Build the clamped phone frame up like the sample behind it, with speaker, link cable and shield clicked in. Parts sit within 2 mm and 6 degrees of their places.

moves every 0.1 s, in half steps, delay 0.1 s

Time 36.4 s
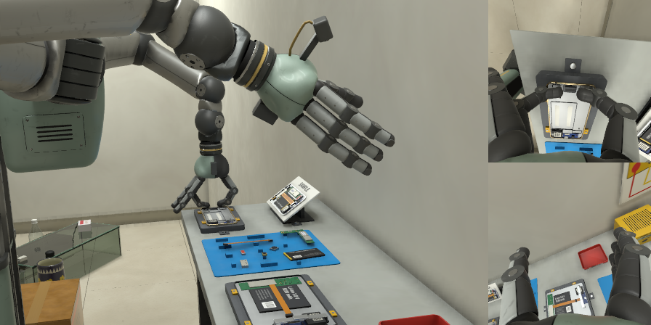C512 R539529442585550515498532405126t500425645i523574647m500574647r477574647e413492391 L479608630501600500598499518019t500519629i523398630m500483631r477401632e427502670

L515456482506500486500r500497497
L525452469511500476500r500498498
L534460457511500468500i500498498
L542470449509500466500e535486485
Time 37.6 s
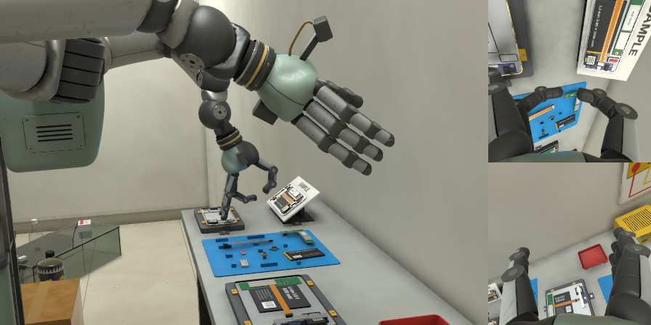C512 R539529441585550515498532405126t500425645i523574647m500574647r477574647e413492391 L513593595544590504588456518019t500519629i523399631m500483631r477397629e452498657

L568510432493502530500e579502419
L562516438497502534500e577504409
L552518448499500536500
L542524457499500534500
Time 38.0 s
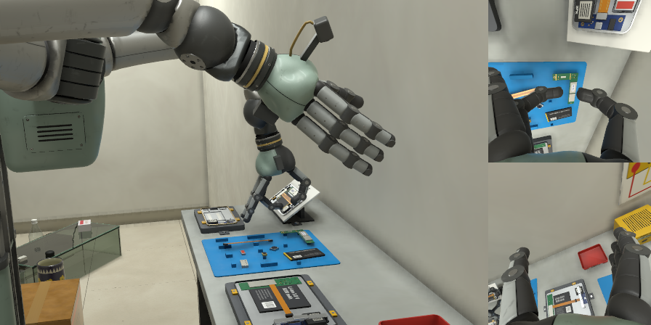C512 R539529441585550515498532405126t500425645i523574647m500574647r477574647e413492391 L527596580523597500596478518019t500519629i523399631m500483631r477397629e469498639

L533534465501500530500
L523538477501500522500
L512530490502500512500
L502520500
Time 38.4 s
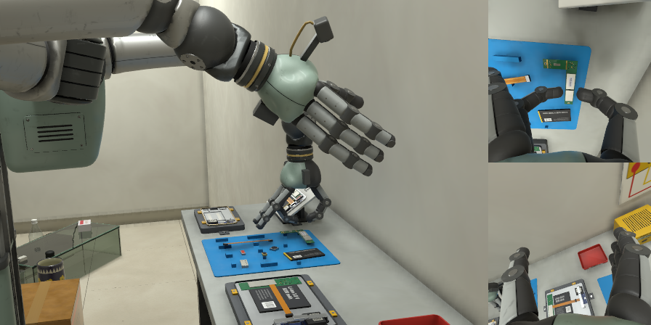C512 R540529441585550515498532405126t500425645i523574647m500574647r477574647e413492391 L533603573502600500598498518019t500519629i523399631m500483631r477397629e480503620

L498508502
hold
hold
hold
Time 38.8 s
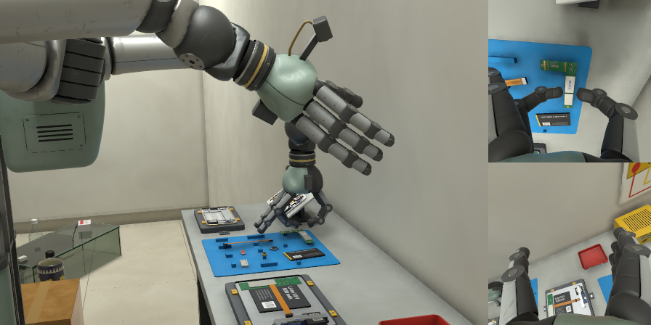C512 R539529441585550515498532405126t500425645i523574647m500574647r477574647e413492391 L534605573501600501598498518019t500519629i523399631m500483631r477397629e481504618

L498500502
L498506502
L496510502
L498510500
